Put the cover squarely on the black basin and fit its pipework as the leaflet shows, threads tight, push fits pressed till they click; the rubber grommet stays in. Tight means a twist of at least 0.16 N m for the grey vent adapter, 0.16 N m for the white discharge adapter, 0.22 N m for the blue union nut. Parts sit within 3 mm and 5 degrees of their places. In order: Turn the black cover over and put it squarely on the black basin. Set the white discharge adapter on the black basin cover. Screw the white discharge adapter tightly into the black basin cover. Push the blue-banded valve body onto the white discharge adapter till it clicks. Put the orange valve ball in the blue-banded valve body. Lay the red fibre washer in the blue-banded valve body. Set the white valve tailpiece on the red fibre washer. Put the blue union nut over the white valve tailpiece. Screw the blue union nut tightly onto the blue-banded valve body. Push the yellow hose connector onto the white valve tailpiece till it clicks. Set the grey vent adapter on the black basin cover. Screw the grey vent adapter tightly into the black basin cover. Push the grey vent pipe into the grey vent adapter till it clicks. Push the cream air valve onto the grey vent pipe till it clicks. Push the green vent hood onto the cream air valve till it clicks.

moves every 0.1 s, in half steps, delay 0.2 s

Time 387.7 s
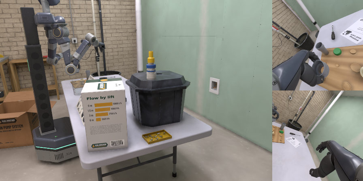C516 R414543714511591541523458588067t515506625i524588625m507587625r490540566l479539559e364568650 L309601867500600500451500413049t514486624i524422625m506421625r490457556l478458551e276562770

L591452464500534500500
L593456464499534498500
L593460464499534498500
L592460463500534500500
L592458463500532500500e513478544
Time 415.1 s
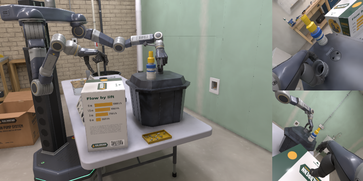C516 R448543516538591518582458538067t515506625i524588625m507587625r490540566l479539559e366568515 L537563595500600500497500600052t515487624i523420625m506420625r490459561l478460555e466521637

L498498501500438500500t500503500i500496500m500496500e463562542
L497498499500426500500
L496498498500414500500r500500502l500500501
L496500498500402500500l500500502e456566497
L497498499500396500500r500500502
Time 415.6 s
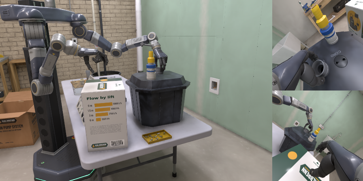C516 R448543517538591517582458538067t515506625i524588625m507587625r490540566l479539559e366568515 L537563595499600500451499587059t515490624i523416625m506416625r490459561l478460555e459531644

L499498498500396500500r500500502l500500502
L499498498502394499500m501500500r500500502
L499498498502392499500r500500502
L499498498502390499500
L497498499500398500500t500496500i500505501m500504500l501501502
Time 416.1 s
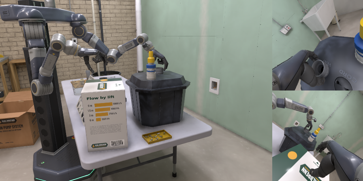C516 R448543516538591517582458538067t515506625i524588625m507587625r490540566l479539559e366568515 L537563595500600499400500506059t515490624i523416625m506416625r490459565l478460558e452543639

L497498499500436500500t500494500i500508501m500508500
Lt500495500i500503500m500502500r500500499l501501500
Lr500500497l500500498
L496498500501500502500t501495500i500502500m500502500
Lr500500497l500500497
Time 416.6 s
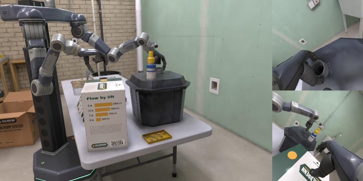C516 R448543516538591518582458538067t515506625i524588625m507587625r490540566l479539559e366568515 L537563595501600499414500449053t515487625i524420626m507419625r490459565l479461559e456540627

Li500503500
L498500501500508500500m500502499r500499498l501499498
L498500501500546500500
L497500499500588500500e480520558
L497500499500606500500
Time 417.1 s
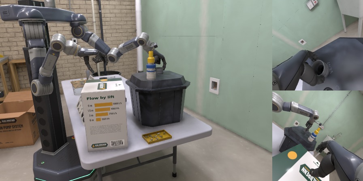C516 R448543516538591518582458538067t515506625i524588625m507587625r490540566l479539559e366568515 L537563595500600500410500455051t515486625i524420626m507420625r490459561l479460555e456540628

L498500501500608500500
L498500501500608500500
L497500499498606501500
L497500499498604501500
L497500499497602499500
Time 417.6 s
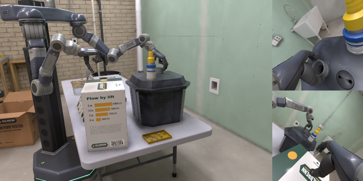C516 R448543516538591518582458538067t515506625i524588625m507587625r490540566l479539559e366568515 L537563595500600501414499551051t515486625i524420626m507419625r490459561l479460555e452542641

L497498499497592499500
L497498499500578500500
L497498499500570500500t499497500
L497498499499550498500t500498500i500501500m500501500
L496498500499522498500t501500500i500499500m500499500
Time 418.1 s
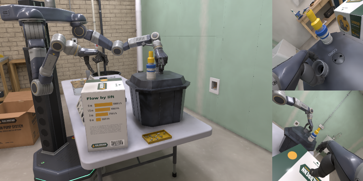C516 R448543516538591517582458538067t515506625i524588625m507587625r490540566l479539559e366568515 L537563595499600500482500598051t515486625i524420626m507420625r490459561l479460555e462527640

L497498502500488500500t500501500i500498500m500498500
L498500501502454499500t500503500i500497500m500497500
L496500500502436499500t500503500i500497500e461568539
L496498500500424500500m500498500
L497498499500410500500r500500502l500500501
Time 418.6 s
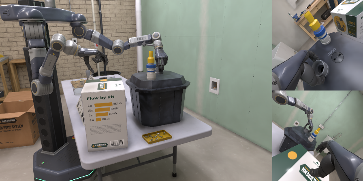C516 R448543516538591518582458538067t515506625i524588625m507587625r490540566l479539559e366568515 L537563595500600500475500597056t515489625i524417626m506417625r490459561l479460555e463526639

L499498498500400500500l500500502
L499498498499398498500
L497498499499396498500r500500502l500500502
L499498498500394500500
L499498498500392500500r500500502e515492453
